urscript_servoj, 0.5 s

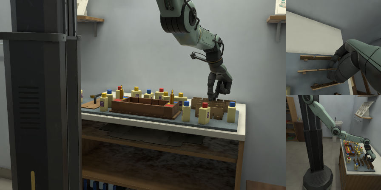R joints -57 37 46 -10 -58 23, 458 575 74, -14 -11 -98, 78 60 -18, 10, tips 18 26 149, 27 58 145, 8 52 89, -13 49 80. Torso joints 792. Base. Camera 113 -706 327, 1 98 -19, 100 0 3
servoj([-1.0023, 0.6374, 0.8040, -0.1818, -1.0047, 0.4036])
rq_move(232)
set_thumb([0.018, 0.026, 0.149])
set_index([0.027, 0.058, 0.145])
set_middle([0.008, 0.052, 0.089])
set_ring([-0.013, 0.049, 0.080])
set_torso([0.792])
set_base([0.000, 0.000, 0.0000])

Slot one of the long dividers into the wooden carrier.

servoj([-0.9994, 0.6411, 0.7379, -0.1818, -0.9345, 0.4050])
rq_move(231)
set_thumb([0.019, 0.025, 0.149])
set_index([0.026, 0.058, 0.145])
set_ring([-0.014, 0.048, 0.080])
set_base([0.000, 0.000, -0.0006])
